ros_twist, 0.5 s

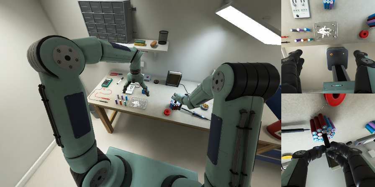R 689 -154 123, 70 13 -71, 17 93 33, 6, tips 0 -17 177, 15 15 179, -15 8 177. L 550 185 255, 0 0 -100, 0 -100 0, 152, tips 0 92 177, 15 -91 178, -15 -91 178. Camera 49 20 779, 68 17 -72, 25 -97 0

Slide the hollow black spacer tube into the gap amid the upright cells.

right_twist: {linear: {x: 0.001, y: 0.000, z: -0.025}, angular: {x: 0.00, y: 0.00, z: 0.00}}
right_gripper: {position: 0.000}
right_thumb: {thumb_x: 0.000, thumb_y: 0.000, thumb_z: 0.000}
right_index: {index_x: 0.000, index_y: 0.000, index_z: 0.000}
right_middle: {middle_x: 0.000, middle_y: 0.000, middle_z: 0.000}
left_twist: {linear: {x: 0.000, y: 0.000, z: 0.000}, angular: {x: 0.00, y: 0.00, z: 0.00}}
left_gripper: {position: 0.152}
left_thumb: {thumb_x: 0.000, thumb_y: 0.000, thumb_z: 0.000}
left_index: {index_x: 0.000, index_y: 0.000, index_z: 0.000}
left_middle: {middle_x: 0.000, middle_y: 0.000, middle_z: 0.000}
